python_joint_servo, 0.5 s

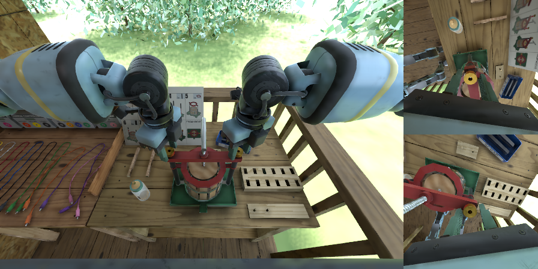R joints 131 32 -95 114 -81 87 53, 442 -105 252, -1 0 -100, 46 -89 -1, 39. L joints 131 30 -95 113 -82 87 -31, 445 93 253, 1 0 -100, 92 -39 1, 39. Torso joints 363. Base. Head 0 48. Camera 208 0 587, 67 0 -75, 0 -100 0
right.servo_j([2.281, 0.563, -1.657, 1.982, -1.415, 1.518, 0.927])
right.gripper.move(0.039)
left.servo_j([2.282, 0.526, -1.655, 1.967, -1.431, 1.515, -0.536])
left.gripper.move(0.039)
torso.move(0.363)
base.move(0.000, 0.000, 0.000)
head.move(-0.001, 0.843)

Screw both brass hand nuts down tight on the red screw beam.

right.servo_j([2.238, 0.565, -1.606, 1.980, -1.442, 1.558, -0.240])
left.servo_j([2.336, 0.524, -1.712, 1.968, -1.397, 1.465, 0.625])
